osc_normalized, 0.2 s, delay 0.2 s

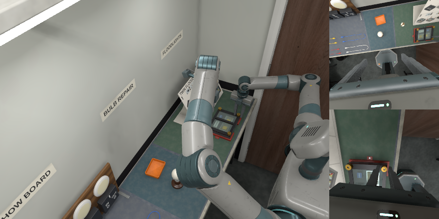R 442 -584 52, 0 0 -100, -100 9 0, 32. L 461 -7 547, 0 0 -100, 0 -100 0, 128. Base. Camera 208 673 1329, 38 -60 -71, -87 -49 -6

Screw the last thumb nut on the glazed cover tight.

[0.025, 0.007, 0.156, 0.000, 0.000, 0.000, 0.51, 0.000, 0.000, 0.000, 0.000, 0.000, 0.000, -1.00, 0.000, 0.000, 0.000]
